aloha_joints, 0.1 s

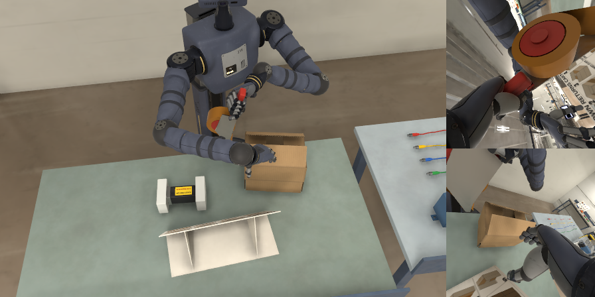R joints 87 44 -71 72 120 -95 -73, 552 -223 1098, 0 1 -100, -28 96 1, 78, tips 15 1 124, 21 93 125, 4 93 125, -12 94 122, -27 95 107. L joints 68 4 -62 119 28 -51 -34, 435 -212 1237, 85 -50 -18, 48 86 -15, 0, tips 40 -72 100, 19 -34 76, 5 -33 74, -9 -29 70, -20 -31 77. Torso joints 720. Base. Camera 1199 -765 2273, -52 33 -79, 58 82 -4
[1.179, 0.076, -1.074, 2.075, 0.482, -0.898, -0.602, 0.00, 0.040, -0.072, 0.100, 0.019, -0.034, 0.076, 0.005, -0.033, 0.074, -0.009, -0.029, 0.070, -0.020, -0.031, 0.077, 1.516, 0.769, -1.245, 1.261, 2.092, -1.663, -1.266, 0.81, 0.015, 0.001, 0.124, 0.021, 0.093, 0.125, 0.004, 0.093, 0.125, -0.012, 0.094, 0.122, -0.027, 0.095, 0.107, 0.720, 0.000, 0.000, 0.000]

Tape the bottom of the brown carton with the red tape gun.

[1.180, 0.079, -1.068, 2.084, 0.488, -0.907, -0.594, 0.00, 0.036, -0.088, 0.086, 0.020, -0.034, 0.074, 0.005, -0.034, 0.071, -0.009, -0.029, 0.068, -0.018, -0.030, 0.073, 1.517, 0.771, -1.245, 1.272, 2.092, -1.660, -1.256, 0.81, 0.015, 0.001, 0.125, 0.021, 0.094, 0.125, 0.004, 0.094, 0.125, -0.012, 0.094, 0.122, -0.027, 0.095, 0.107, 0.720, 0.001, 0.000, -0.003]
